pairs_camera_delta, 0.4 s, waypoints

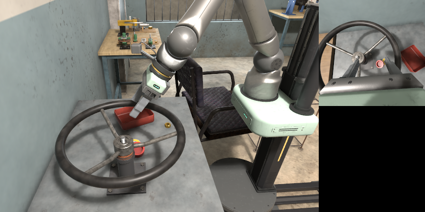R -71 -3 648, -57 71 41, -5 -53 85, 76. Base. Camera 589, 0 -84 -54

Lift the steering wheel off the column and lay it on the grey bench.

position x=-31 y=+68 z=-31 rotation rx=+0.6 ry=-4.5 rz=+4.7 | base forward=+0 left=+0 turn_left=+0.0
